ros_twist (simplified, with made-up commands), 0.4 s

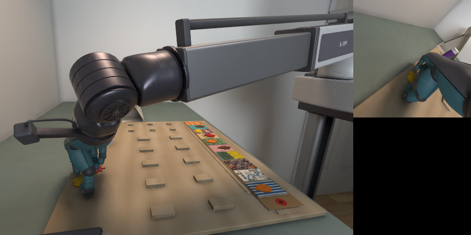R 862 68 868, 1 -3 -100, 25 -97 3, 23, tips 16 19 106, 16 78 105, 6 37 86, -9 31 78, -19 32 70. Base. Camera 830 454 1100, -37 -89 -26, -93 37 5

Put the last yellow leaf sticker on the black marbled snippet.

twist: {linear: {x: -0.001, y: 0.002, z: -0.005}, angular: {x: 0.00, y: 0.00, z: 0.00}}
gripper: {position: 0.016}
thumb: {thumb_x: 0.002, thumb_y: 0.010, thumb_z: -0.005}
index: {index_x: 0.003, index_y: -0.012, index_z: 0.000}
middle: {middle_x: 0.000, middle_y: 0.000, middle_z: 0.000}
ring: {ring_x: 0.000, ring_y: 0.000, ring_z: 0.000}
little: {little_x: 0.000, little_y: 0.000, little_z: 0.000}
cmd_vel: {linear: {x: 0.000, y: 0.000}, angular: {z: 0.000}}
